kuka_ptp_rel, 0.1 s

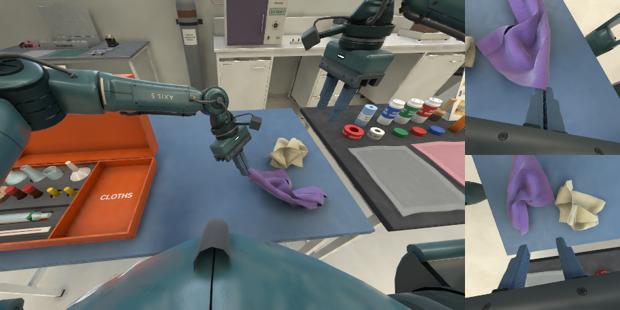R joints 116 54 -90 105 -69 107 141, 411 -250 269, -1 -1 -100, 100 6 -1, 39. L joints 101 13 -109 88 -49 61 111, 394 -68 93, -32 -37 -87, -77 64 1, 2. Torso joints 376. Base. Head -5 46. Camera 110 -7 455, 69 -6 -72, -9 -100 0

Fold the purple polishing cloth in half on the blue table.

L: PTP_REL {A1 2.50, A2 0.49, A3 -0.63, A4 1.72, A5 -0.58, A6 -0.13, A7 3.13}
L: GRIP(0.2)
